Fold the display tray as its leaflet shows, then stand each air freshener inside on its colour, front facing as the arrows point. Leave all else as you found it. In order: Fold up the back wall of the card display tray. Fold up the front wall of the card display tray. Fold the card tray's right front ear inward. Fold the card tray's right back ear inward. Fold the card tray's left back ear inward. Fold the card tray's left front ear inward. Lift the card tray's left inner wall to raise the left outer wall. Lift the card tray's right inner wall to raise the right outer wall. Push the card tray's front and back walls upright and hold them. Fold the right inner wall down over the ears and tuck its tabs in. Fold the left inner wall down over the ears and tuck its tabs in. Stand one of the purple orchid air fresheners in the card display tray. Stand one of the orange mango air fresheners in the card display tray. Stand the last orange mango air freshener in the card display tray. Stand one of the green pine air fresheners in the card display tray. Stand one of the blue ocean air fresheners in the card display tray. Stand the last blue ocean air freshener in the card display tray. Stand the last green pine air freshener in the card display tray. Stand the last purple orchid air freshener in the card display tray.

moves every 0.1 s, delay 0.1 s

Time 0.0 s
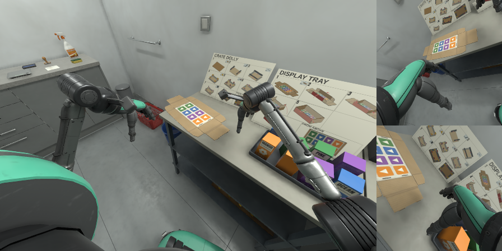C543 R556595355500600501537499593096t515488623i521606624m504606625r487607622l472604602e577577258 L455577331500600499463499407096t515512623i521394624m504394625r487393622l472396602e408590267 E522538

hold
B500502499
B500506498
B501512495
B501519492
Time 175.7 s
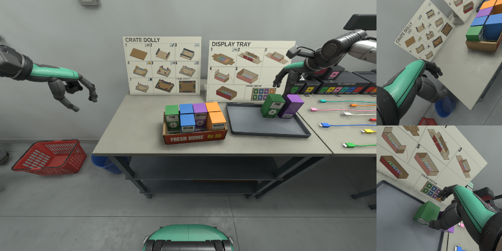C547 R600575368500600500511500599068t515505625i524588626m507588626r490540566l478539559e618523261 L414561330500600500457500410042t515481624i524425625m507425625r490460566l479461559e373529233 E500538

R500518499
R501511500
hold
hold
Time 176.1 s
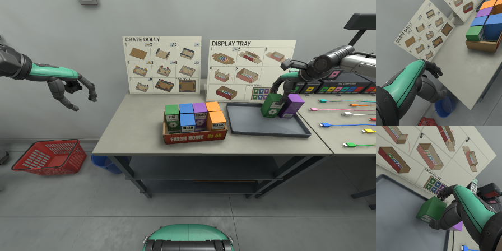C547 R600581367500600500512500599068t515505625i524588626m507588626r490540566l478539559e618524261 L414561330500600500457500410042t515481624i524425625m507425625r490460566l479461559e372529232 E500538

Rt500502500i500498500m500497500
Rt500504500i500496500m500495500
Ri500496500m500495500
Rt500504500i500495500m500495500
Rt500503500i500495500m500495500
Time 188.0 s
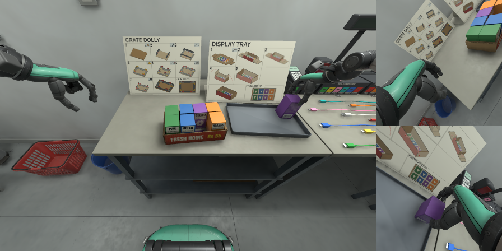C547 R621581366501600500506500600061t515508625i524583625m507584625r490541566l478539560e620525258 L414561330500600500457500410042t515481624i524425625m507425625r490460566l479461559e372529232 E500538

Rt500504500i500495500m500495500
Rt500501500i500499500m500499500
Rt500505500i499498500m500499500r500500499l501500499
Rt500510499i499497499m500497499r500500497l501500497
Rt501513499i499495500m500495499
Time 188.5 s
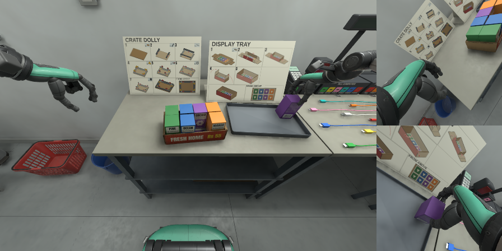C547 R621581366501600500506500600057t515510624i524581625m507581625r490541565l479539559e620525258 L414561330500600500457500410042t515481624i524425625m507425625r490460566l479461559e372529232 E500538

R500499500r500500497l501500497
R500494500t501512499i500492500m500493499r500500497l501500498
R500486500t500512499l501500498
R500475500r500500497l500500498
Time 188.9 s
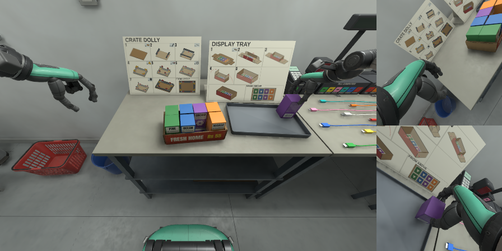C547 R621578366500600500506500600055t515511624i524580626m507581625r490540561l479539555e619524258 L414561330500600500457500410042t515481624i524425625m507425625r490460566l479461559e372529232 E500538

R500466499l500500498
R500460499
R500458500t501512499m499494499r500501497l500501498e498487502
R499457500e495485503
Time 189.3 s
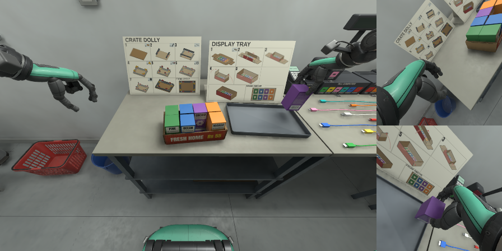C547 R621564366501600500507500600055t515511624i524580626m507581625r490540559l479540553e619521258 L414561330500600500457500410042t515481624i524425625m507425625r490460566l479461559e372529233 E500538

R499459500e495485504
R499475500r500501499l500501499
R500489500
hold
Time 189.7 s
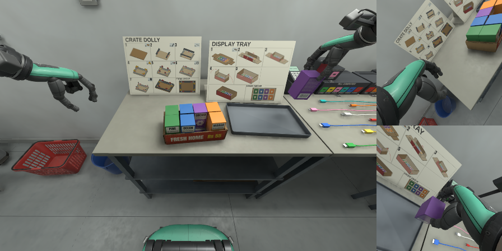C547 R621552366501600500507500600055t515511624i524580626m506581625r490542557l478541551e618516259 L414561330500600500457500410042t515481624i524425625m507425625r490460566l479461559e373529232 E500538

Rr500501499l500501499
hold
hold
R484499495500485500500
R468498491500471500500
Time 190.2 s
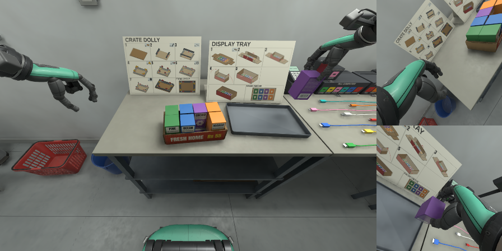C547 R620552366501600500505500600055t515511624i524580626m506581625r490542556l478542551e618517258 L414561330500600500457500410042t515481624i524425625m507425625r490460566l479461559e372529232 E500538

R459496488500465501500
R459496487500464501500
R459496488500464500500
R459497488500464500500e493500510
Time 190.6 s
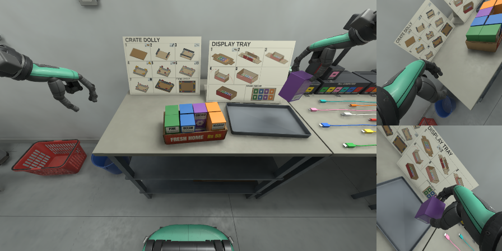C547 R604552361501600500457500590055t515511624i524580626m506581625r490542556l478542551e618519259 L414561330500600500457500410042t515481624i524425625m507425625r490460566l479461559e372529233 E500538

R458497488500464501500e492498513
R459497488500464501500e490498515
R459497488499463501500e486498519
R459498487499463500500
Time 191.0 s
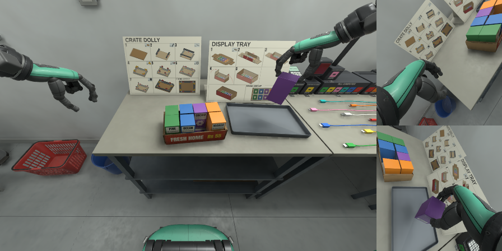C547 R587551357501600501418500558055t515511624i524580626m506581625r490542556l478542551e614518265 L414561330500600500457500410042t515481624i524425625m507425625r490460566l479461559e372529233 E500538

R459499488500464500500
R459499488500465501500
R460499488499465501500
R460499488499464500500e474498524
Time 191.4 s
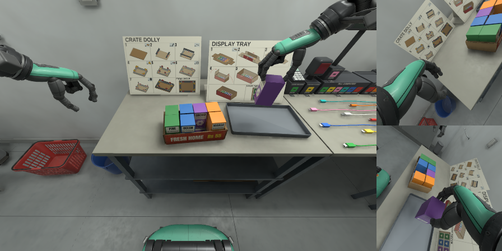C547 R571550351500600501400500510055t515511624i524580626m506581625r490542556l478542551e607518274 L414561330500600500457500410042t515481624i524425625m507425625r490460566l479461559e372529232 E500538

R459500488500464500500e472495524
R459500488500465500500
R460501487499465500500
R460502487499465500500
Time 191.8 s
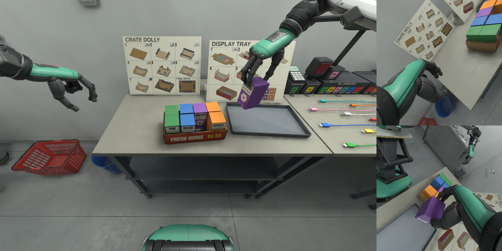C547 R554550346500600501409501459055t515511624i524580626m506581625r490542556l478542551e595517283 L414561330500600500457500410042t515481624i524425625m507425625r490460566l479461559e372529232 E500538

R460502488500465500500
R460502488500465500500e462496518
R459502488500464500500e459494515
R459501488500464500500e456483510
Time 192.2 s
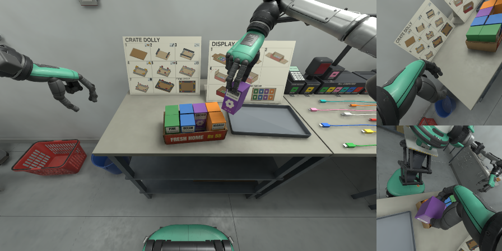C547 R537552341500600500440501420055t515511624i524580626m506581625r490542556l478542551e579516290 L414561330500600500457500410042t515481624i524425625m507425625r490460566l479461559e372529232 E500538

R459502487499465500500e451471505
R461502488499466500500e445464499 Le500501500
R465501490500469501500e446469494
R471501491501474501500e451475492
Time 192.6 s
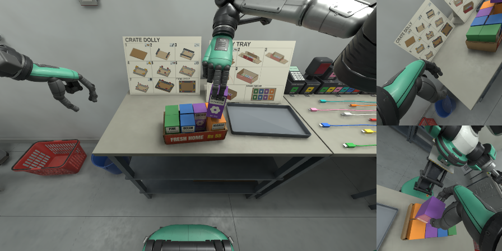C547 R521553336501600499486500401055t515511624i524580626m506581625r490542556l478542551e558504291 L414561330500600500457500410042t515481624i524425625m507425625r490460566l479461559e372529232 E500538

R481501494501482500500e464483491
R490500497500490500500e476491493
R496500499500496500500e488496497
hold
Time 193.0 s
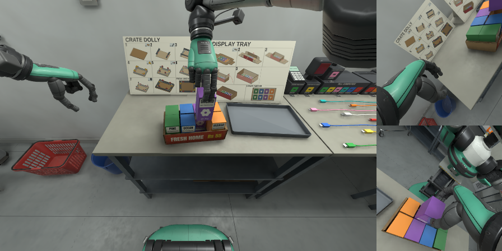C547 R513553334500600500509500400055t515511624i524580626m506581625r490542556l478542551e546499288 L414561330500600500457500410042t515481624i524425625m507425625r490460566l479461559e373529233 E500538

hold
R501499499500500500500
hold
R500499500
